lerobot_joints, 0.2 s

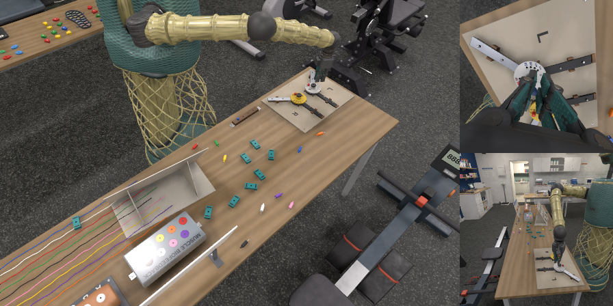R joints 103 -7 53 65 -59 -63 27, 815 234 112, -2 0 -100, 54 -84 -1, 10. Torso joints 688. Base. Camera 948 -1230 1232, -25 56 -79, 91 42 0
{"j1.pos": 102.6, "j2.pos": -6.9, "j3.pos": 53.5, "j4.pos": 65.1, "j5.pos": -58.8, "j6.pos": -63.3, "j7.pos": 27.2, "grip.pos": 9, "t1.pos": 687.5, "forward.pos": 0.0, "left.pos": 0.0, "turn_left.pos": 0.0}

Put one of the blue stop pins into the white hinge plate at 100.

{"j1.pos": 100.6, "j2.pos": -9.8, "j3.pos": 52.6, "j4.pos": 59.3, "j5.pos": -57.9, "j6.pos": -64.0, "j7.pos": 31.5, "grip.pos": 0, "t1.pos": 687.2, "forward.pos": 0.0, "left.pos": 0.0, "turn_left.pos": 0.0}
